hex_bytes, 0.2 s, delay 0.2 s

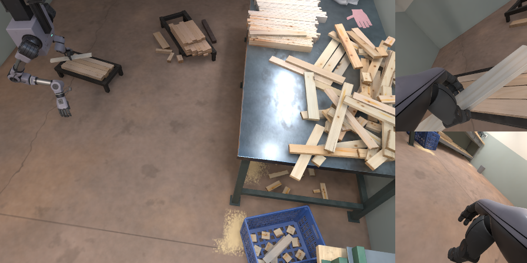R -1054 1758 1415, 0 100 0, 27 0 -96, 61, tips 15 9 125, 24 85 125, 5 85 125, -14 85 122, -36 85 110. L -1201 1753 2058, 0 100 0, 18 0 -98, 34, tips 15 -22 124, 23 -71 125, 5 -71 125, -13 -72 121, -32 -66 109. Base. Camera 2119, -1 82 57, 100 2 0

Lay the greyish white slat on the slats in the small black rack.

8008008008008008005BE800800800800800800800800800800800800800800800800800800800800800CD480080080080080080080080080080080080080080080074B96F7D9
